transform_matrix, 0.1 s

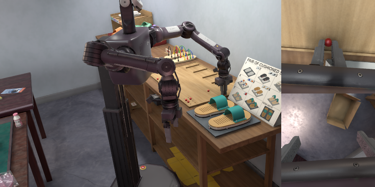R 389 -476 266, 0 0 -100, 0 100 0, 110. L 512 400 26, 0 0 -100, 77 64 0, 13. Base. Camera 699 -1495 953, -35 84 -42, 94 33 -13
right matrix: -1.000 0.000 -0.002 0.389 0.000 1.000 0.001 -0.476 0.002 0.001 -1.000 0.266; gripper: 0.110
left matrix: -0.641 0.767 -0.002 0.512 0.767 0.641 0.003 0.400 0.003 0.000 -1.000 0.026; gripper: 0.013
base: 0.000 0.000 0.000

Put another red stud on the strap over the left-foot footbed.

right matrix: -1.000 0.000 -0.002 0.389 0.000 1.000 0.002 -0.476 0.002 0.002 -1.000 0.266
left matrix: -0.641 0.767 -0.001 0.509 0.767 0.641 0.003 0.398 0.003 0.001 -1.000 0.042; gripper: 0.008
